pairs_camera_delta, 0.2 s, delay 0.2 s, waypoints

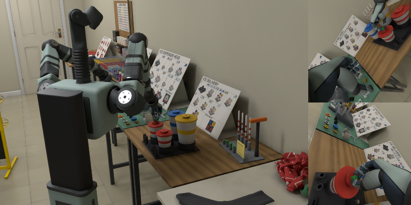R 8 88 1878, 6 94 33, 42 -32 85, 12, tips 12 27 105, 20 52 105, 5 52 105, -8 35 51. L -211 -27 2011, 5 94 33, -97 13 -22, 54, tips 13 -6 104, 18 -72 106, 3 -73 105, -10 -73 102. Base. Camera 813, -5 -95 -31

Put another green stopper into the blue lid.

R: position x=+97 y=-52 z=-49 rotation rx=-0.4 ry=+0.4 rz=+0.1 grip=+16 thumb thumb_x=+0 thumb_y=-8 thumb_z=-1 index index_x=+0 index_y=+8 index_z=+0 middle middle_x=+0 middle_y=+8 middle_z=-1 ring ring_x=+0 ring_y=-1 ring_z=+5 | L: position x=+1 y=+0 z=-1 rotation rx=+0.0 ry=+0.0 rz=+0.1 thumb thumb_x=+0 thumb_y=+0 thumb_z=+0 index index_x=+0 index_y=+0 index_z=+0 middle middle_x=+0 middle_y=+0 middle_z=+0 ring ring_x=+0 ring_y=+1 ring_z=+0 | base forward=+0 left=+0 turn_left=+0.1
